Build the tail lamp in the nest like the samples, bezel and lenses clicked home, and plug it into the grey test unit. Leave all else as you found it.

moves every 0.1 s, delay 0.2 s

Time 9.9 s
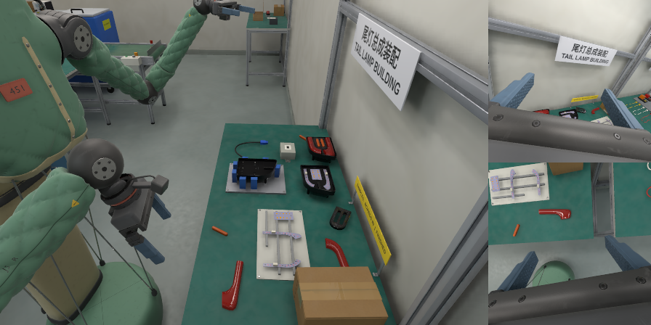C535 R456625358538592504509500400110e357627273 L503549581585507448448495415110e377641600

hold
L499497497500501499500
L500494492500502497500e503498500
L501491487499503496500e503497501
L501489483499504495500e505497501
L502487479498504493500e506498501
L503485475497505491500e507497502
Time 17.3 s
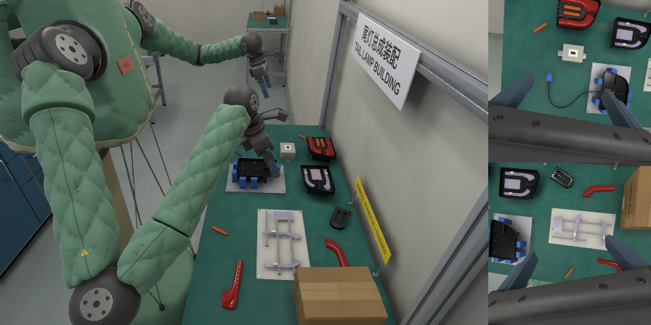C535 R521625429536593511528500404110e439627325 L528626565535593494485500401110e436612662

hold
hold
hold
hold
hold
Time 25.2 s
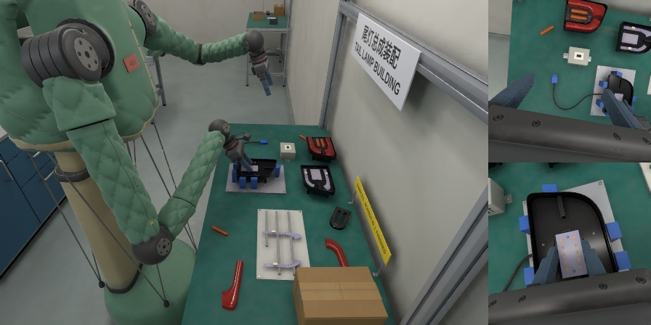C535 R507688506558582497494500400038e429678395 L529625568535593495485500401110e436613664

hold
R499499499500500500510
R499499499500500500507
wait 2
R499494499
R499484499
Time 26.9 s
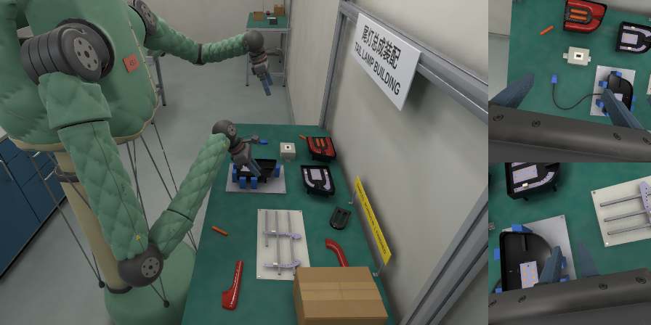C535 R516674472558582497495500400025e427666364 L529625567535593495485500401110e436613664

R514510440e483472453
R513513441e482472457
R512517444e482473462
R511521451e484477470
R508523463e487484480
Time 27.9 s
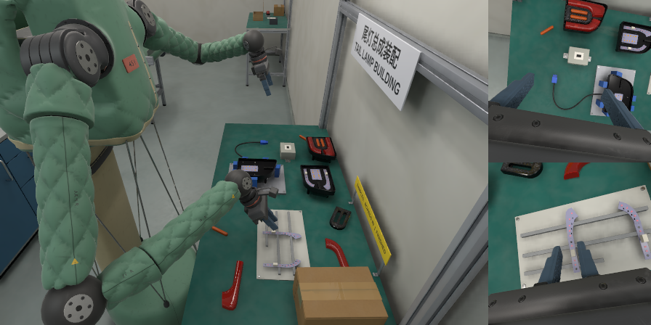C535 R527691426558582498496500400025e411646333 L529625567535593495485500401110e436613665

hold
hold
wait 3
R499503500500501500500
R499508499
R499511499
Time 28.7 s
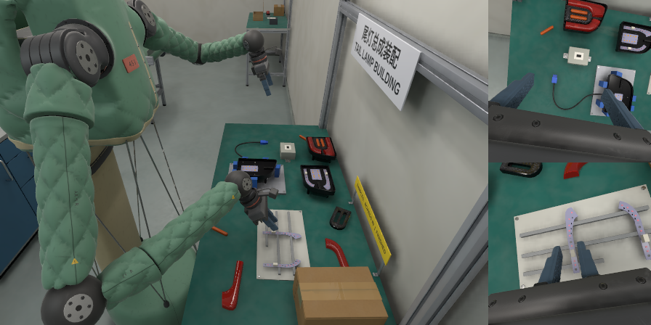C535 R527691426558582497495500400025e411647333 L529625567535593495485500401110e436613665

R499511499
R499509500
R500506500
R500504499
R499503499
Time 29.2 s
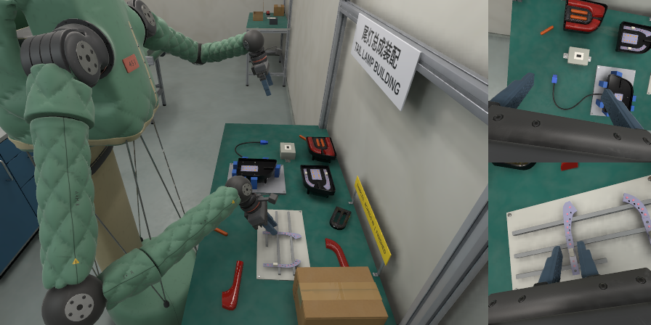C535 R527697426558582497495500400025e410648335 L529625567535593495485500401110e436613665

hold
R499500499
R499499499500500500474
R499499499
hold
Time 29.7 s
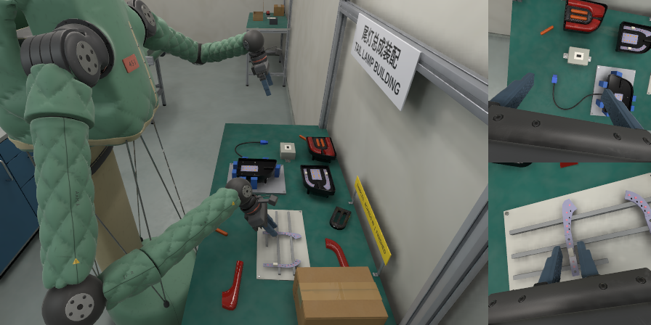C535 R527698426557582497495500400019e410648335 L529625567535593495485500401110e436613665

hold
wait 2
R499488500
R499476503
R496466516e512505508
R492462531e517514519
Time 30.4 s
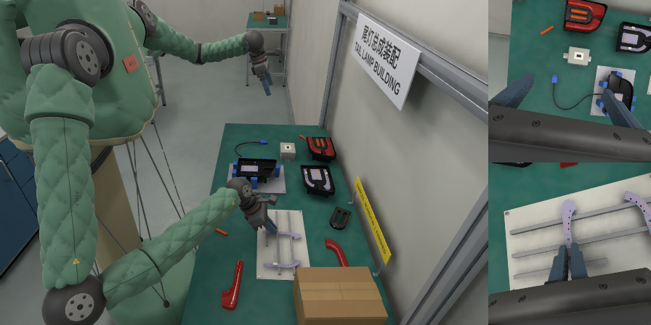C535 R527695426557582497495500400006e411647334 L529625567535593495485500401110e436613665

R489465545e523522530
R488472554e526527539
R487479560e526530547
R487484561e525529552
R486490562e524527554
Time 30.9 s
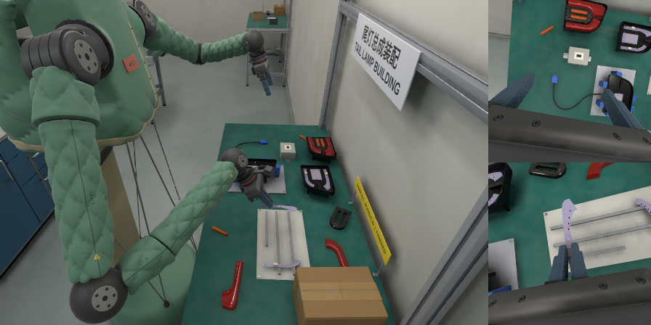C535 R522678448558582497495500400006e422659351 L529625568535593495485500401110e436613665

R486492563e523526557
R486496561500499500500e520523557
R486498562e517520558
R485501564e516518560
R486504561e512515556
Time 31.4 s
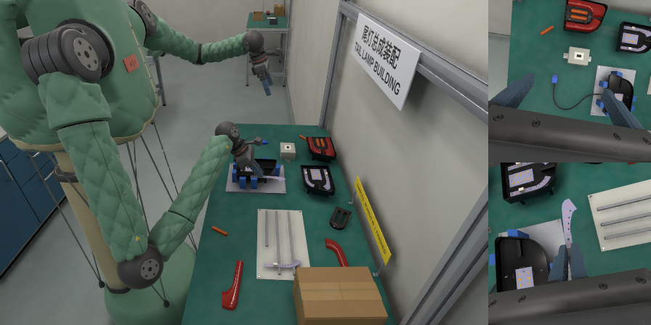C535 R515674482557582497495500400006e432672381 L529625568535593495485500401110e436613665

R486509557e508513552
R488512549e505509544
R491515535e501506531
R495514519e499504517
R497509507
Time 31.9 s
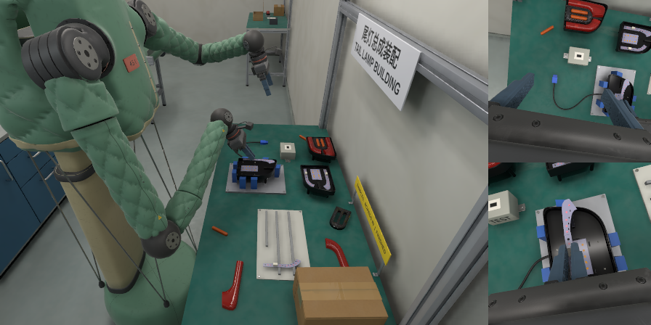C535 R509679513557582497495500400006e435678405 L529625568535593495485500401110e437613664

hold
hold
hold
R499500499
R499502499500499500500
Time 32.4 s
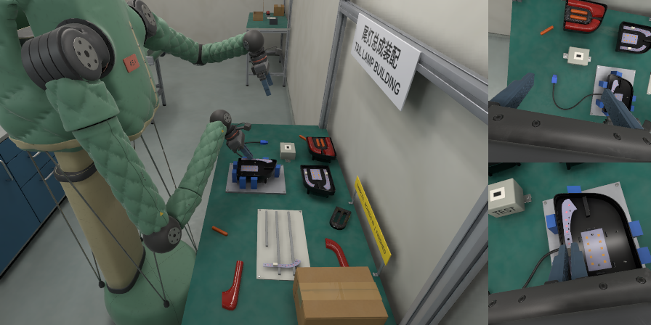C535 R508683516557582497495500400006e434679406 L529625567535593495485500401110e437613664

R499504498
R499506498
R499506499
R499504499
R499503499
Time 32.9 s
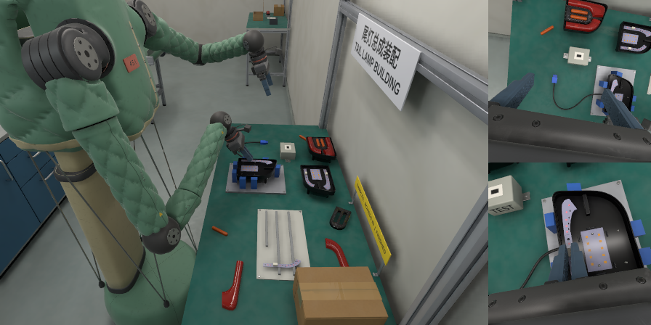C535 R508685516557582498496500400006e434679405 L529625568535593495485500401110e437613664

R499503499
hold
R499500499
hold
hold
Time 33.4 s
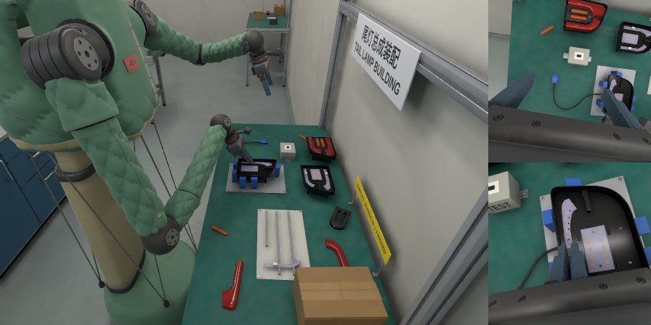C535 R508687516557582498496500400006e433679405 L529625568535593495485500401110e437613664

R499500499500500500510
R499500499500500500504
R499494499
R499485499
R500478494
R501477484
R503479468500500500515e501495479
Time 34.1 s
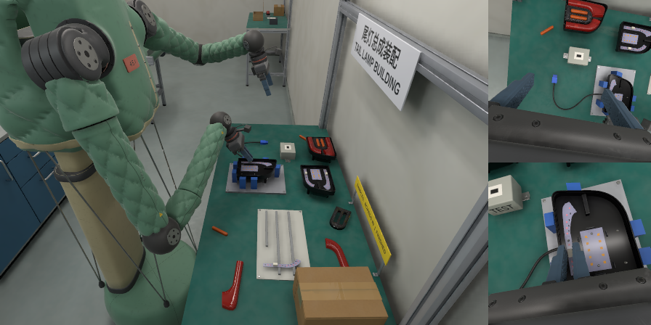C535 R508682515557582498496500400010e435678405 L529625568535593495485500401110e437613664

R506483452e497492464
R507488443e494489453
R508492439e492486449
R508495438e489484447
R508497439e487481447
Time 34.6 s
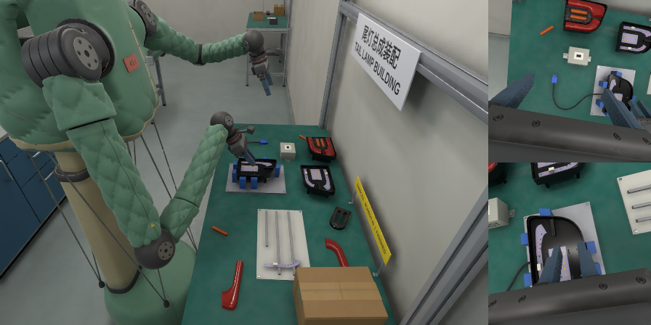C535 R512675490557582498496500400025e432673383 L529625567535593495485500401110e437613664

R508498438e485478446
R508500439e484476448
R508502437500501499500e482472447
R508502437e481469449
R508503436e480466450
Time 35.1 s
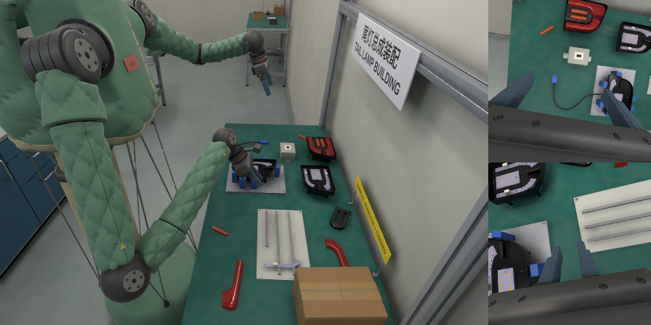C535 R517675454558582498496500400025e422661354 L529625567535593494485500401110e436613665

R507505437e480464454
R508506439e480464458
R508508438e480462460
R508510439e481462463
R507512440e483462468
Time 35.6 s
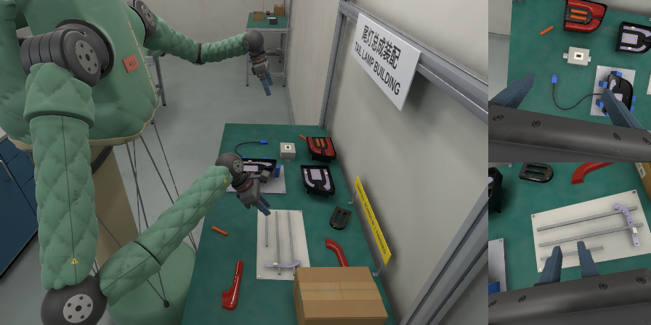C535 R521678424558582498496500400025e410641328 L529625567535593494485500401110e436613665

R507514444e485466474
R506517448e487472480
R504519460
R502518476500501500500
R500512490
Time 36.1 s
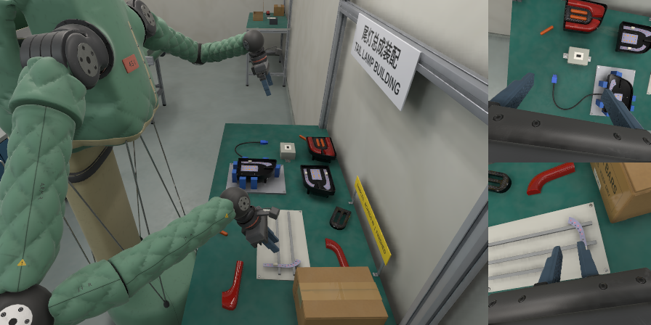C535 R525687395558582498496500400025e401623313 L529625567535593495485500401110e436613665

R499506497
R499500500
hold
hold
hold
R499503500
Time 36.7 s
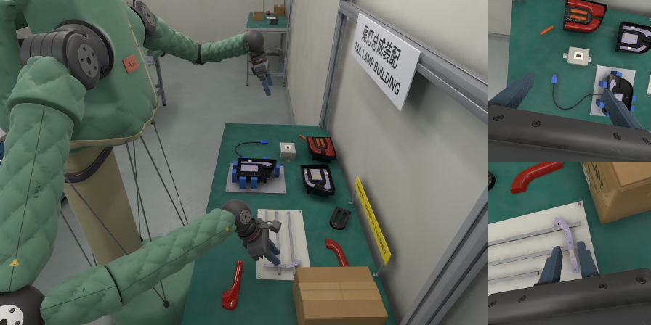C535 R526691393558582497495500400025e400623313 L529625567535593495485500401110e436613665

R499507501499500500500
R499510501
R500511500
R499509500
R499507500
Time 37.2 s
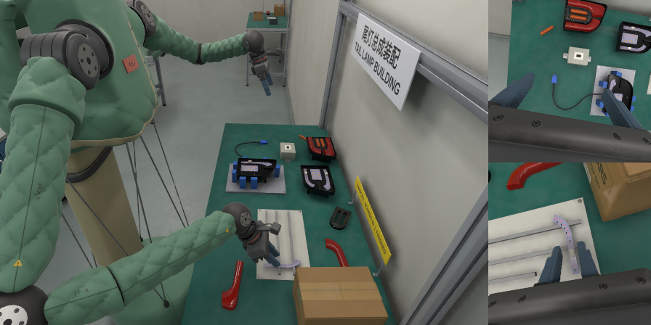C535 R526695393558582496495499400025e400625315 L529625567535593495485500401110e436613665

R499504500
R499502500
R499501500
hold
R499500500
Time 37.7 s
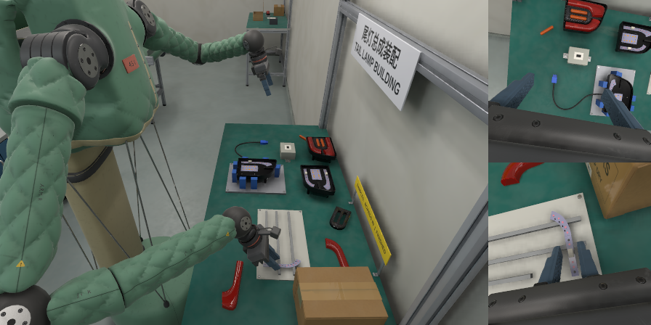C535 R526698393558582497495499400025e400626315 L529625567535593495485500401110e436613665

R499499500500500500474
hold
hold
hold
hold
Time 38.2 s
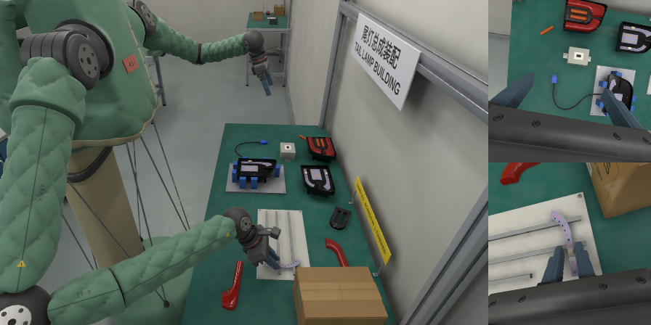C535 R526698393557582497495499400007e400626315 L529625567535593495485500401110e436613665

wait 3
R498489501
R498477504
R496468516
R494463530e511510508
R491465545e515523517
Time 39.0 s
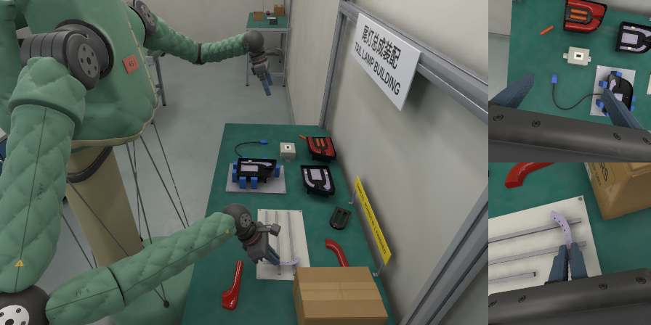C535 R525692394558582496495499400006e401624314 L529625567535593495485500401110e436613665

R489472555e520533526
R489479560e523539533
R489484561e524542538
R488489560e524542542
R488491561e524541546
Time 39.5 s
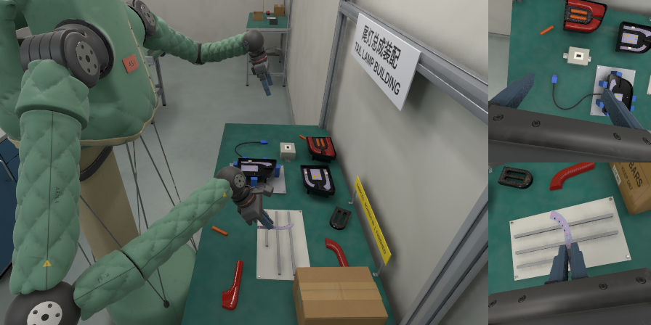C535 R520677421558582496495499400006e410641328 L529625567535593495485500401110e436613665

R488493561e524539549
R488496562500499500500e523537553
R488499562e522534554
R487500563e521532557
R487503562e519529557
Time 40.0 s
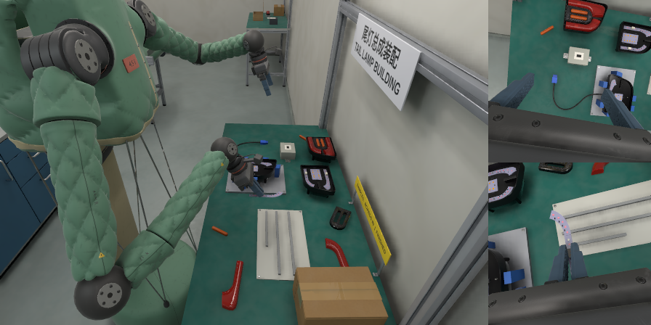C535 R514674455557582497496499400006e422661354 L529625568535593495485500401110e436612665

R488505561501500500500e516525556
R489509557e512521552
R490512548e508516544
R492514533e504511530
R495513518e500506517
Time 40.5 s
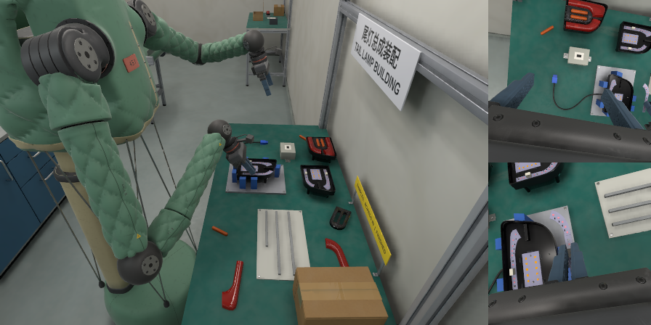C535 R508678488557582497495499400006e428674382 L529625568535593495485500401110e436613664

R497508507
R498502501
hold
hold
hold
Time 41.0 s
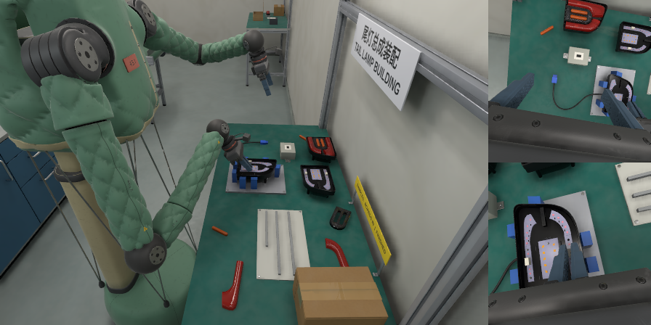C535 R507683495557582497496500400006e427676386 L529625567535593495485500401110e436613664

hold
R500500499
R500502499
R500504499
R499506499
R499505499
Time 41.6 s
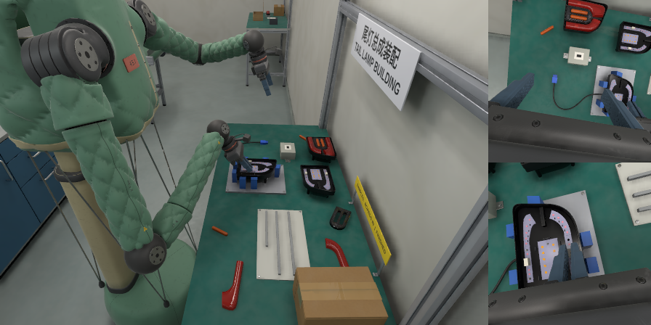C535 R507684495557582497495500400006e427676386 L529625568535593495485500401110e436613664

R499504499
R499503499
R499502499
R499501500
R499501500
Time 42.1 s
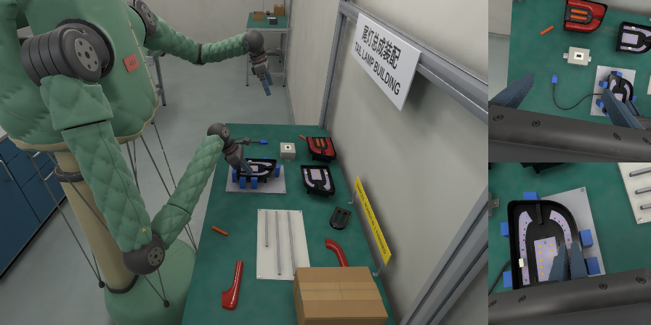C535 R507687495557582497495500400006e426676386 L529625568535593495485500401110e436613664

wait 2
R499499499500500500510
R499499499500500500504
R499494499
R499485499
R504477496501502500500
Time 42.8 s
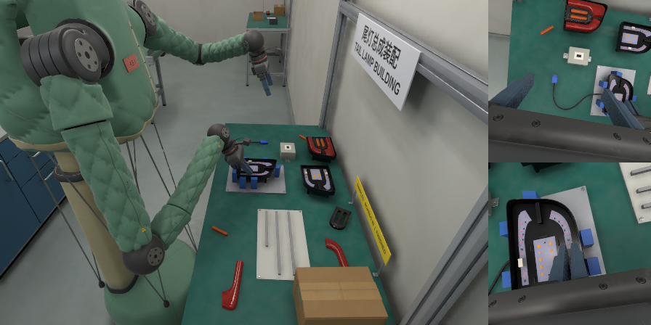C535 R507687495557582497495500400010e427676386 L529625568535593495485500401110e436613664

R514475489503505501500
R527478481507510503540e508500505
R539485472512516505540e503502508
R545491468516522506540e500505513
R548494466519528508540e500507522
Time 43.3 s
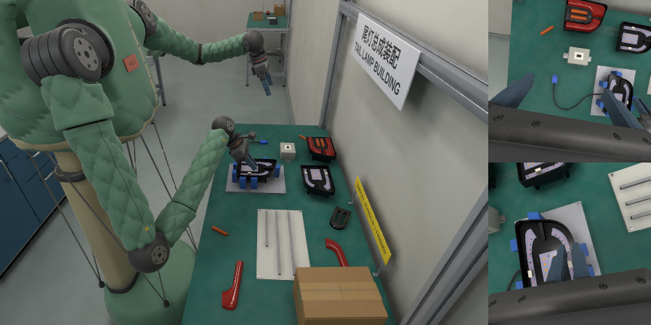C535 R516676490554584497485507401010e430676388 L529625568535593495485500401110e436613664

R545497469520531509532e501508531
R541500471518532509500e503508536
R539502472517533509500e507507540
R537503474516533510500e512505541
R536504474514533510500e517501542
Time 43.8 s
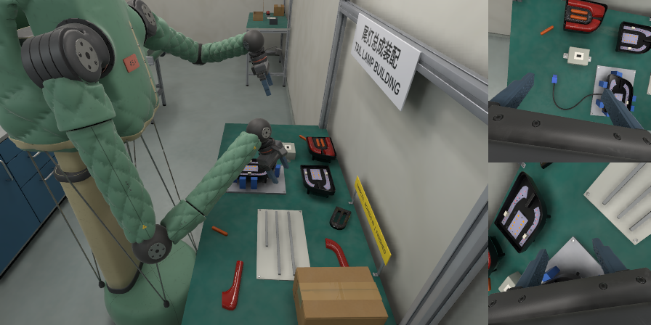C535 R541675473539592502434530431072e430680403 L529625568535593495485500401110e436613665

R536505474513533510500e522498541
R537506474512534511500e527494540
R539507473511534511500e533490538
R542510471509534511500e538486534
R544513469508533512500e543482528
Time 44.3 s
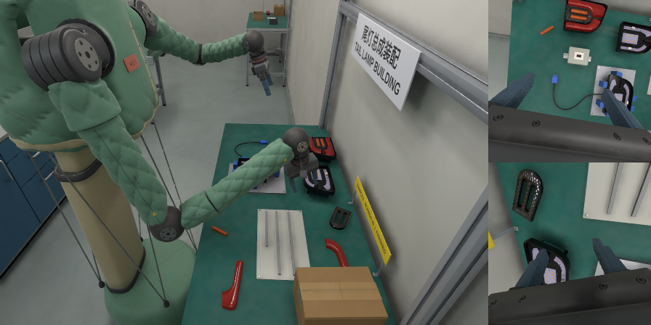C535 R561679459523597508403523492072e441678424 L529625567535593495485500401110e436613664

R544517469506530511500e544478520
R541521471504525509500e541478512
R532522478502518506500
R518520486501510503500
R508514493
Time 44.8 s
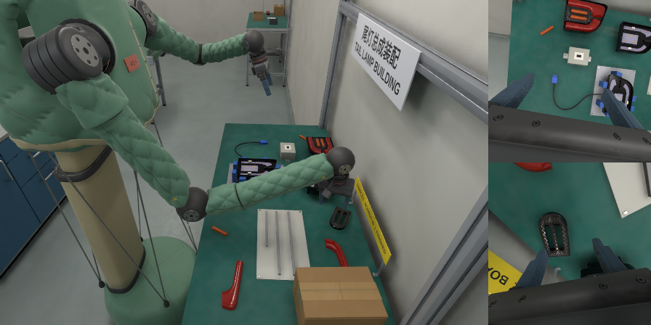C535 R585690443507599512412500547072e459669433 L529626567535593495485500401110e436613664

R501505497499501499500
R499499499
hold
R500499500500500500500
R500502499
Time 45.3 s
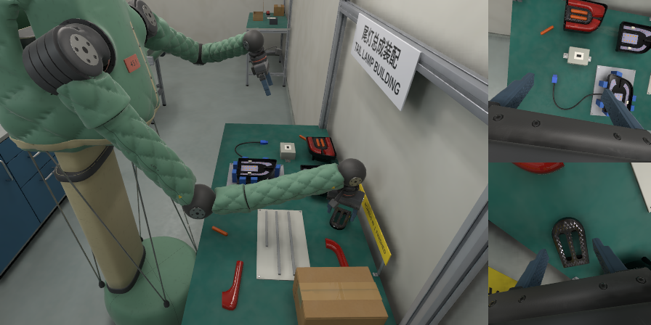C535 R587694441507599512414500551072e460669433 L529625568535593495485500401110e436613665

R498505499500501500500
R497509499
R498510500
R499509500
R499508499
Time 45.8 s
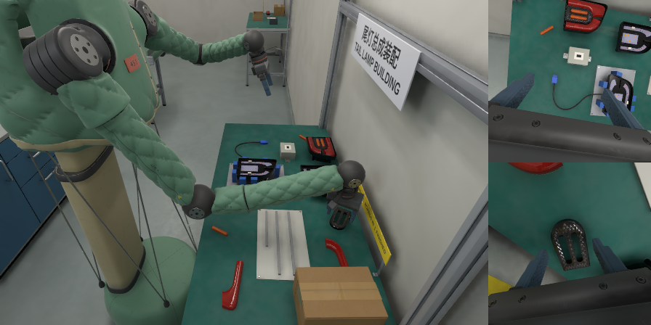C535 R587698441507599512414500551072e459669433 L529625567535593495485500401110e436613665

R499506499
R500503499
R500501499
R499500499
hold
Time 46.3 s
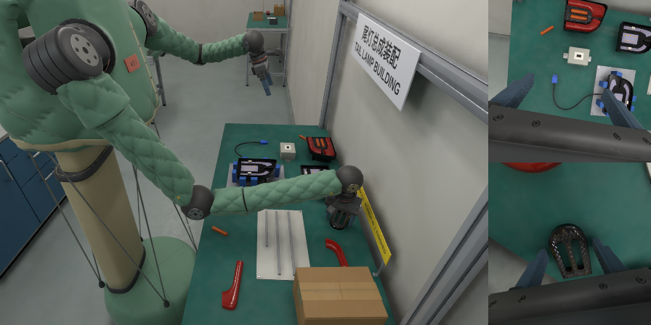C535 R587702441507599512414500551072e459670433 L529625568535593495485500401110e436613665

R499499499501500500460
R499499499501500500460
R499498499500500500460
R499498500500500500460
R499498500500500500490
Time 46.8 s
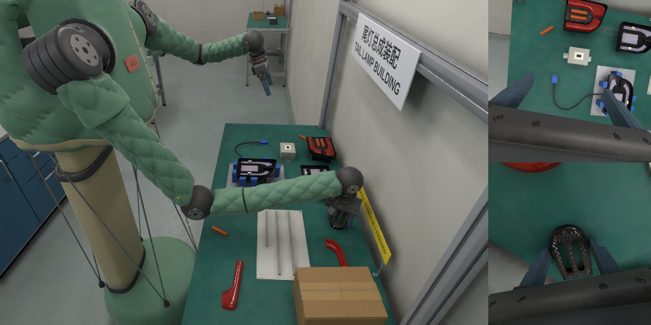C535 R587702441507599512414500551058e459670433 L529625568535593495485500401110e436613665

R499499499500500500490
R499499499500500500490
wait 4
R499487499500499500500
R497474501500497500500
R490459507500491499500
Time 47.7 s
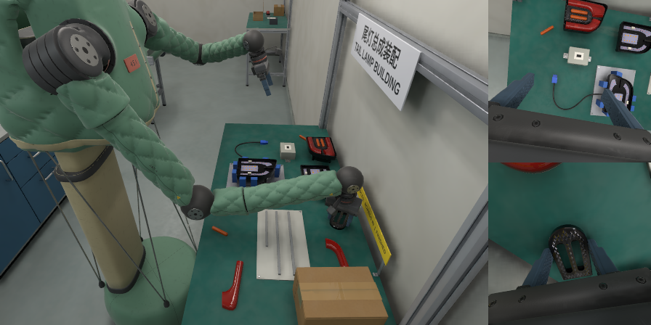C535 R587700441507599512414500551057e459670433 L529625568535593495485500401110e436613665

R480452515500484500500e503498501
R468454526500476500500
R460462534500470501500
R462474531500470501500e496501472
R469484525501474501500e503496448
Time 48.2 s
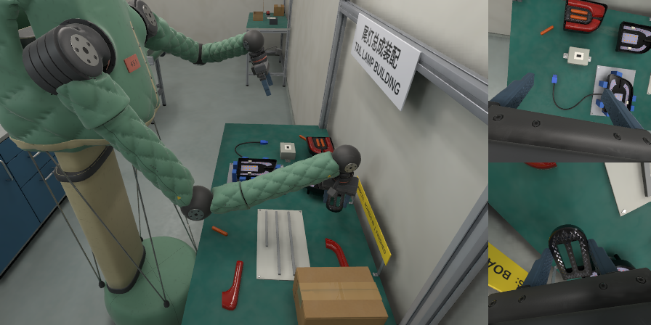C535 R577680450504599513403501524057e456671431 L529625568535593495485500401110e436613665

R472490521501476501500e507491443
R467492525501472501500e509488446
R459491533501465501500e514480442
R455493537501462501500e522472441
R454496537501461501500e529464445
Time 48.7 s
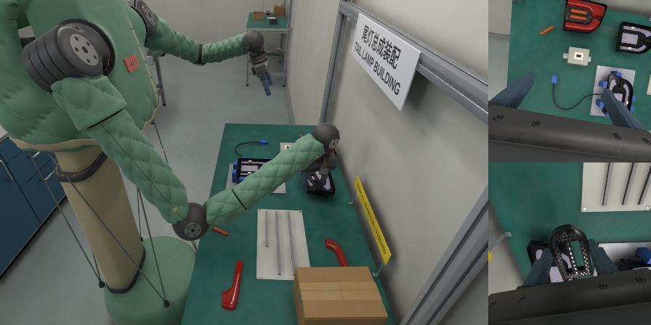C535 R560673465497599512404500472057e459666401 L529625567535593495485500401110e436613665

R453499538502459501500e535457452
R452501537502459502500e539452464
R450505539501461502500e543451477
R449508540501464501500e538461494
R450512539501468501500e524483512
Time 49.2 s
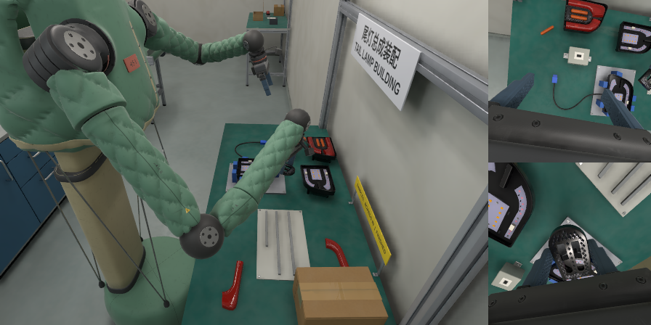C535 R535672486489599506448500415057e477644378 L529625568535593495485500401110e436612665

R453516537501474501500
R464518529500483501500
R477517518500491500500
R489512508501496500500
R495505502
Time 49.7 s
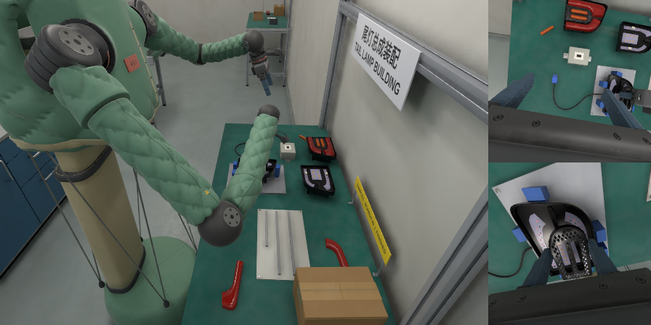C535 R513681504486599500492499400057e482642385 L529625568535593494485500401110e436613665

hold
hold
hold
R499500499
R500502499499499499500
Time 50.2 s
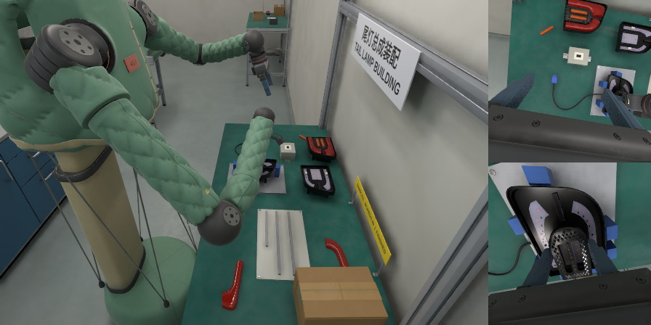C535 R511683506486599501494500400057e482643385 L529625567535593495485500401110e436613665

R500504499
R499506499500500500500
R499506499
R499504499
R499502499
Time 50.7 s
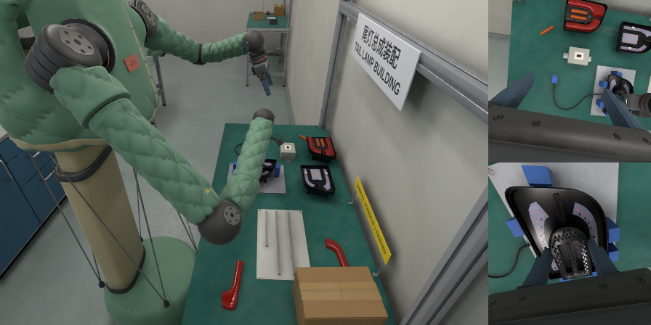C535 R511686506486599500495499400057e481643385 L529625568535593495485500401110e436613665

R499502499
R499501499
R499500500500500500510
R499500500500500500505
hold
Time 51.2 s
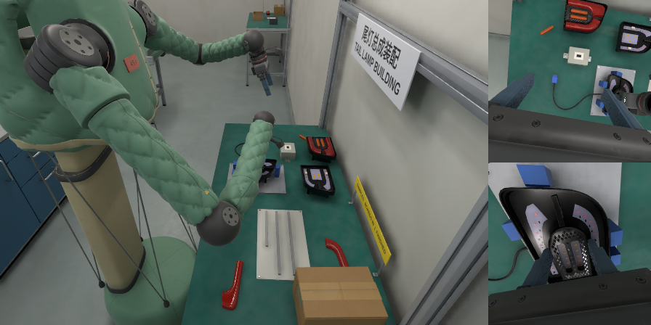C535 R511688506486599500495499400057e481643386 L529625568535593495485500401110e436613665

hold
hold
R499495499
R499492499
R499490499
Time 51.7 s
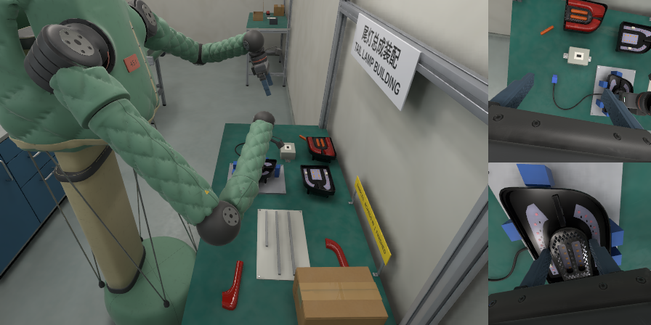C535 R511687506486599500495499400062e481643386 L529625568535593495485500401110e436613665

R498492499500500499460
R493494499500500500460
R487497500500500500460
R485499500500500500460
R485499500500500500471
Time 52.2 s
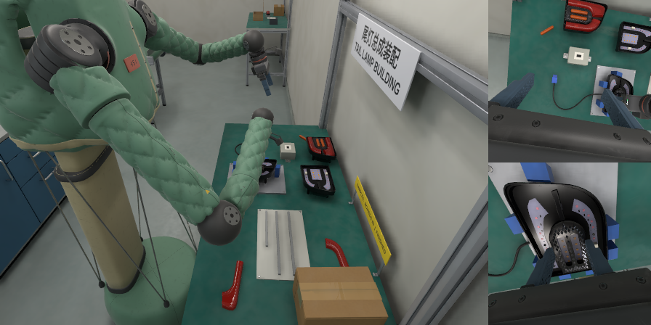C535 R509684506486599500495499400028e481643385 L529625568535593495485500401110e436613665

R491499500
hold
hold
hold
hold
hold
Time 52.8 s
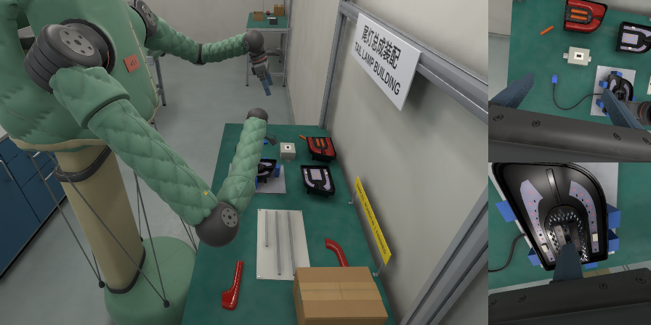C535 R505685506486599500495499400000e480644385 L529625568535593495485500401110e436613665

R498500498
R498502498
R498503499
R499503499
R499504499
R499506499
